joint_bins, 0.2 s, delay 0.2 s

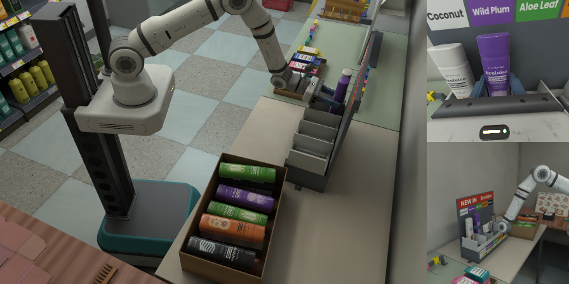R joints -14 58 96 39 -59 -16, 805 61 199, 93 -32 -17, -33 -94 0, 48. Torso joints 608. Base. Camera 456 -936 937, -8 70 -71, 99 11 -1

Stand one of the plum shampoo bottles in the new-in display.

128 129 127 128 128 128 140 128 128 128 128
